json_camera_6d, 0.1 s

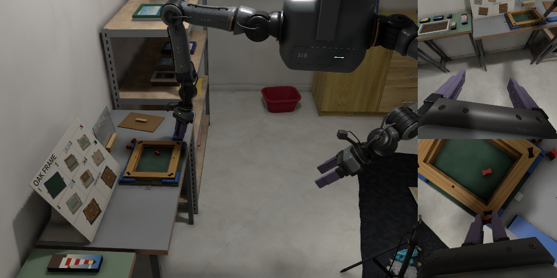R -138 -22 1820, -21 91 37, -65 -41 64, 22. L 357 116 1232, -72 52 46, 32 -34 89, 94. Base. Camera 1061, -2 -83 -56
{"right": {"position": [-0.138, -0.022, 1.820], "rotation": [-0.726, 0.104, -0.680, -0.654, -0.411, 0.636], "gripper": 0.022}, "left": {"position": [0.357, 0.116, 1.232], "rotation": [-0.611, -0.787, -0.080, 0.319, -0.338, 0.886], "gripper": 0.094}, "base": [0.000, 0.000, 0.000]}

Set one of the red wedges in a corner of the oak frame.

{"right": {"position": [-0.145, -0.007, 1.823], "rotation": [-0.732, 0.100, -0.674, -0.647, -0.414, 0.640], "gripper": 0.000}, "left": {"position": [0.357, 0.116, 1.232], "rotation": [-0.611, -0.787, -0.080, 0.319, -0.338, 0.886], "gripper": 0.094}, "base": [0.000, 0.000, 0.000]}
